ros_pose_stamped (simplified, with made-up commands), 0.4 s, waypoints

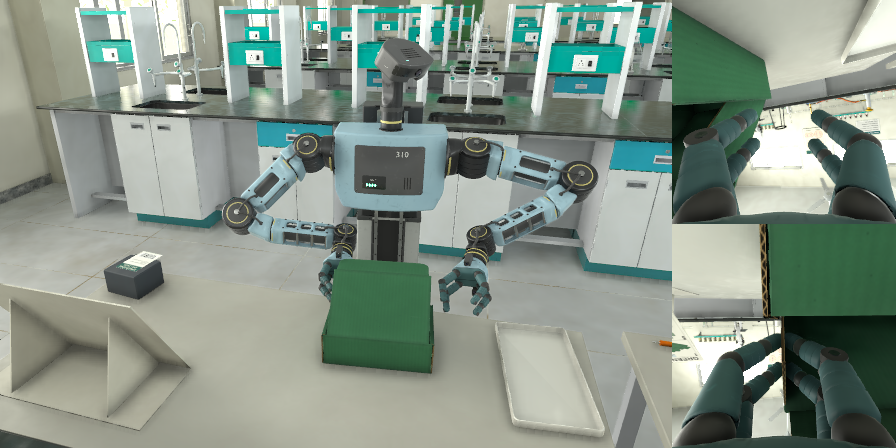R 434 -113 125, 98 0 -21, 0 100 0, 0, tips 19 -7 130, 19 5 131, -19 6 130, -19 -6 131. L 450 188 127, 90 -30 -32, 36 91 18, 55, tips 18 36 131, 19 -36 131, -19 -36 131, -19 36 131. Base. Camera 1485 40 771, -91 -13 -40, -14 99 -1
right_pose: {position: {x: 0.4343, y: -0.1132, z: 0.1246}, orientation: {x: -0.001, y: 0.777, z: 0.000, w: 0.630}}
right_gripper: {position: 0.0000}
right_thumb: {thumb_x: 0.0186, thumb_y: -0.0068, thumb_z: 0.1301}
right_index: {index_x: 0.0186, index_y: 0.0053, index_z: 0.1313}
right_middle: {middle_x: -0.0186, middle_y: 0.0062, middle_z: 0.1303}
right_ring: {ring_x: -0.0186, ring_y: -0.0060, ring_z: 0.1308}
left_pose: {position: {x: 0.4503, y: 0.1885, z: 0.1271}, orientation: {x: 0.205, y: 0.785, z: -0.037, w: 0.583}}
left_gripper: {position: 0.0553}
left_thumb: {thumb_x: 0.0183, thumb_y: 0.0357, thumb_z: 0.1310}
left_index: {index_x: 0.0186, index_y: -0.0357, index_z: 0.1313}
left_middle: {middle_x: -0.0186, middle_y: -0.0356, middle_z: 0.1314}
left_ring: {ring_x: -0.0186, ring_y: 0.0363, ring_z: 0.1310}
base: {forward: 0.0000, left: 0.0000, turn_left: 0.000}

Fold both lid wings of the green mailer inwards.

right_pose: {position: {x: 0.4349, y: -0.1140, z: 0.1225}, orientation: {x: -0.005, y: 0.778, z: -0.006, w: 0.628}}
right_gripper: {position: 0.0004}
right_thumb: {thumb_x: 0.0188, thumb_y: 0.0182, thumb_z: 0.1151}
right_index: {index_x: 0.0186, index_y: -0.0347, index_z: 0.0974}
right_middle: {middle_x: -0.0186, middle_y: -0.0296, middle_z: 0.1014}
right_ring: {ring_x: -0.0186, ring_y: 0.0320, ring_z: 0.0978}
left_pose: {position: {x: 0.4510, y: 0.1746, z: 0.1751}, orientation: {x: 0.411, y: 0.805, z: -0.090, w: 0.418}}
left_gripper: {position: 0.0556}
left_thumb: {thumb_x: 0.0183, thumb_y: 0.0362, thumb_z: 0.1310}
left_index: {index_x: 0.0186, index_y: -0.0365, index_z: 0.1310}
left_middle: {middle_x: -0.0186, middle_y: -0.0358, middle_z: 0.1314}
left_ring: {ring_x: -0.0186, ring_y: 0.0370, ring_z: 0.1309}
base: {forward: 0.0000, left: 0.0001, turn_left: 0.000}
